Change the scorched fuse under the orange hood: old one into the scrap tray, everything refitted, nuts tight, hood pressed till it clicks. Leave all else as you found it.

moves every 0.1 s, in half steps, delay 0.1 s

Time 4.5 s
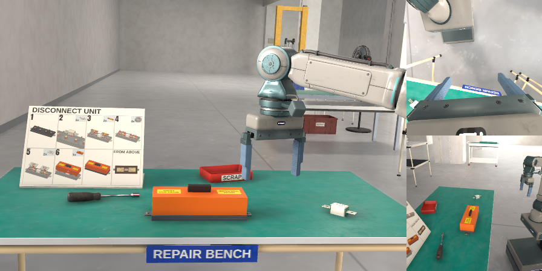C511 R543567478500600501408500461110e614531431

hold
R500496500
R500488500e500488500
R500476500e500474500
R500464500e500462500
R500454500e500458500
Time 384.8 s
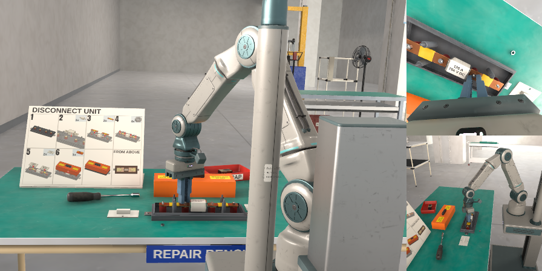C511 R494616574500600500420500440009e538501524

R504500498500502500510
R504500498500502500504
R503500500500482500500
R502500501498446499500
R498500499498416499500
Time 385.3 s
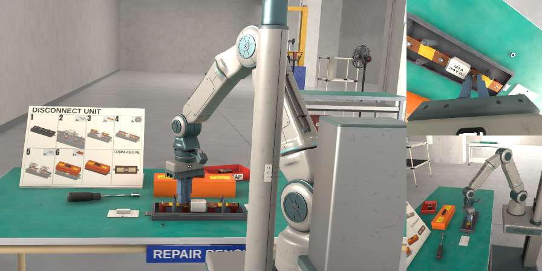C511 R494616574500600500426500432012e538501524

R501502496500406500500
R502500494502404501500
R502500494500404500500
R501500496500420500500
R501500498500448500500
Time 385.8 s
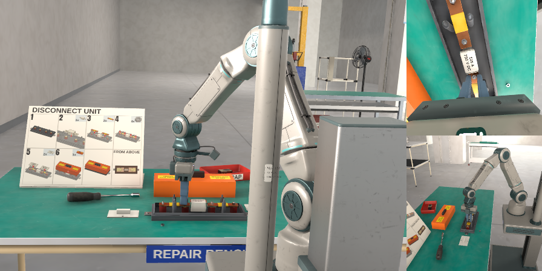C511 R494616573500600500501500400013e543501527

R501498498500472500487
hold
hold
hold
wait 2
R499500502500526500500
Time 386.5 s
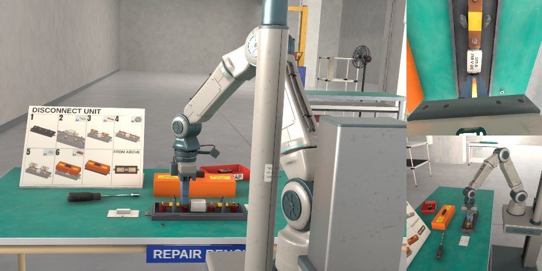C511 R494616572501600500519500402009e544501528

R499500502500550500500
R499500504500560500500
R500500503500554500500
R500500503500534500500
hold
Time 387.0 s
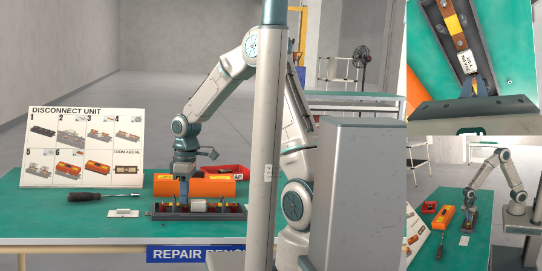C511 R494616573500600500480500402010e542501527

hold
R500500500502500501510
R500500500502500501503
R500498500
R500488500
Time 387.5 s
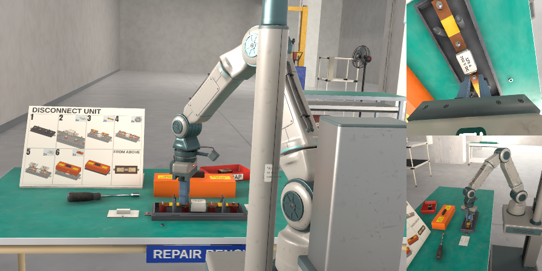C511 R494616573500600500478500403013e542501527

R500476497500498500503
R496462492500494500500
R490458481500484500500
R477466457500462500500
R465480433498440499500
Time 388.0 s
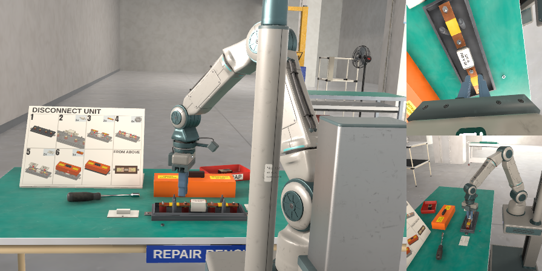C511 R493608570500600500486500401016e544498523

R454492419500426500500
R452502417500424500500
R462524431500436500500
R472544450500454500500
R485550474499476502500
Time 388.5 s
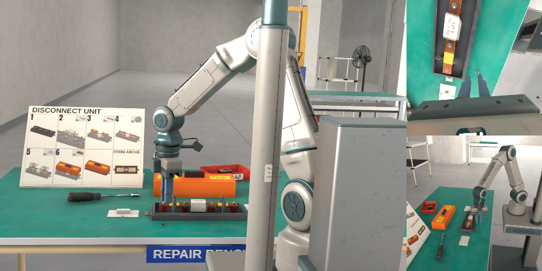C511 R482610551500600500545500411016e543497518

R495542490499492502500
R501528498
R500518500
R500508500
R500504500
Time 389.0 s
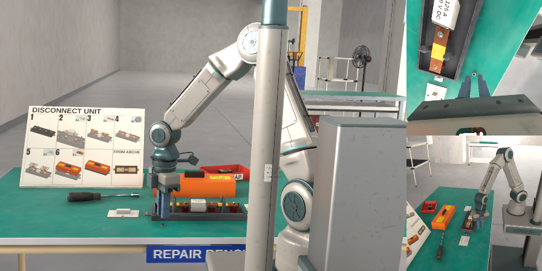C511 R480618549500600500551500414016e539500522

R502502501
hold
hold
R500500500
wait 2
R500518500
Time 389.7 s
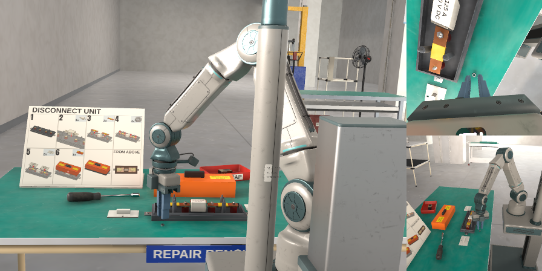C511 R481619549500600500550500414016e538500523

R500532500500498500500
R500530500
R500516500
R501508498
hold
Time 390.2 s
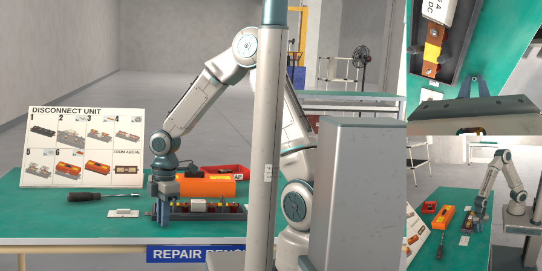C511 R480624549500600500551500414016e536502525

hold
R500500500500500500484
hold
hold
hold
hold
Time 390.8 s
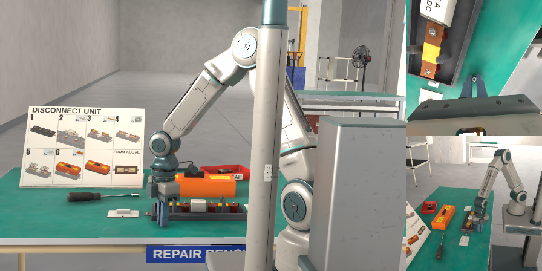C511 R480625549500600500551500414009e536502525

hold
R502494501
R502486501
R500470500
R500452500500498500500
R498430509500484500500e527478471
R497422519500464500500
